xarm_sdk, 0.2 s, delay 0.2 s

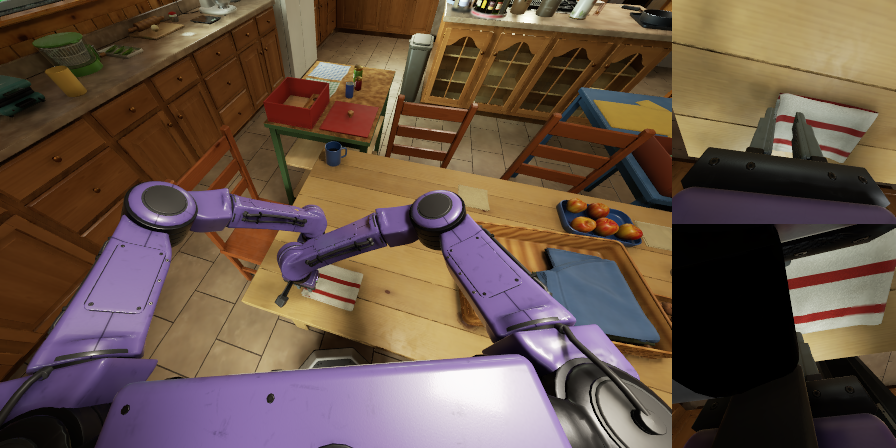R 375 79 72, 5 -1 -100, -34 -94 -1, 28. L 474 44 71, -5 2 -100, -34 -94 0, 27. Base. Camera 121 -4 785, 57 -4 -82, -6 -100 0
right.set_servo_cartesian([375.1, 79.5, 71.6, -179.7, -2.9, -20.1])
right.set_gripper_position(256)
left.set_servo_cartesian([474.2, 44.2, 70.7, -179.9, 2.8, -19.8])
left.set_gripper_position(240)
base.move(0.0, 0.0, 0.0)

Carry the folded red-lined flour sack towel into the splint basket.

right.set_servo_cartesian([353.8, 22.2, 85.8, -177.4, -3.0, -19.7])
left.set_servo_cartesian([454.8, -13.9, 84.9, -177.3, 3.0, -19.9])
